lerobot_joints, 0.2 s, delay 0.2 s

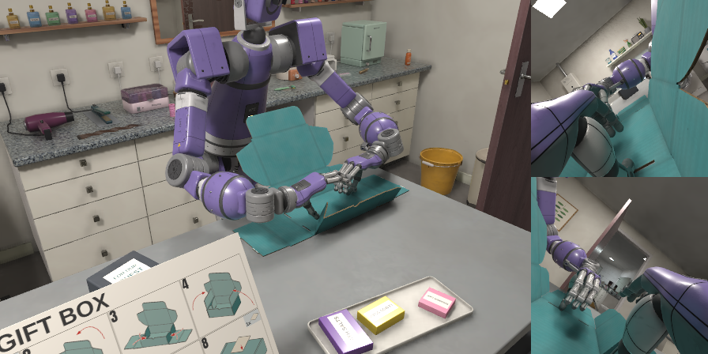R joints 47 26 -19 81 113 -72 -82, 488 -53 913, 7 74 -67, 6 67 74, 96, tips 17 -10 123, 21 106 124, 4 107 125, -13 107 122. L joints 40 43 -32 98 113 -57 -78, 418 76 866, 6 -57 -82, -8 82 -57, 44, tips 17 -21 120, 21 -80 125, 4 -80 125, -12 -81 122. Torso joints 447. Base. Camera 1214 -752 1467, -74 51 -44, 58 82 -3
{"right_j1.pos": 47.1, "right_j2.pos": 25.5, "right_j3.pos": -18.9, "right_j4.pos": 81.1, "right_j5.pos": 113.0, "right_j6.pos": -72.2, "right_j7.pos": -81.9, "right_grip.pos": 100, "right_thumb_x.pos": 17.4, "right_thumb_y.pos": -10.3, "right_thumb_z.pos": 122.9, "right_index_x.pos": 20.9, "right_index_y.pos": 105.7, "right_index_z.pos": 124.2, "right_middle_x.pos": 4.2, "right_middle_y.pos": 106.5, "right_middle_z.pos": 125.3, "right_ring_x.pos": -12.7, "right_ring_y.pos": 107.2, "right_ring_z.pos": 121.6, "left_j1.pos": 40.4, "left_j2.pos": 43.0, "left_j3.pos": -31.9, "left_j4.pos": 98.3, "left_j5.pos": 113.0, "left_j6.pos": -57.0, "left_j7.pos": -78.5, "left_grip.pos": 46, "left_thumb_x.pos": 16.7, "left_thumb_y.pos": -21.2, "left_thumb_z.pos": 119.7, "left_index_x.pos": 20.8, "left_index_y.pos": -79.7, "left_index_z.pos": 125.2, "left_middle_x.pos": 4.1, "left_middle_y.pos": -80.4, "left_middle_z.pos": 125.3, "left_ring_x.pos": -12.5, "left_ring_y.pos": -81.1, "left_ring_z.pos": 121.5, "t1.pos": 447.1, "forward.pos": 0.0, "left.pos": 0.0, "turn_left.pos": 0.0}

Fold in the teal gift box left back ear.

{"right_j1.pos": 36.6, "right_j2.pos": 35.8, "right_j3.pos": -10.2, "right_j4.pos": 89.1, "right_j5.pos": 119.4, "right_j6.pos": -71.8, "right_j7.pos": -80.6, "right_grip.pos": 100, "right_thumb_x.pos": 14.7, "right_thumb_y.pos": -11.8, "right_thumb_z.pos": 123.0, "right_index_x.pos": 20.9, "right_index_y.pos": 105.9, "right_index_z.pos": 124.3, "right_middle_x.pos": 4.2, "right_middle_y.pos": 106.7, "right_middle_z.pos": 125.3, "right_ring_x.pos": -12.6, "right_ring_y.pos": 106.6, "right_ring_z.pos": 121.2, "left_j1.pos": 39.9, "left_j2.pos": 42.3, "left_j3.pos": -32.0, "left_j4.pos": 96.9, "left_j5.pos": 113.3, "left_j6.pos": -57.4, "left_j7.pos": -80.0, "left_grip.pos": 67, "left_thumb_x.pos": 17.3, "left_thumb_y.pos": -1.8, "left_thumb_z.pos": 121.7, "left_index_x.pos": 21.3, "left_index_y.pos": -80.0, "left_index_z.pos": 125.3, "left_middle_x.pos": 4.1, "left_middle_y.pos": -79.9, "left_middle_z.pos": 125.4, "left_ring_x.pos": -12.5, "left_ring_y.pos": -81.0, "left_ring_z.pos": 121.5, "t1.pos": 446.8, "forward.pos": 0.0, "left.pos": 0.0, "turn_left.pos": 0.0}
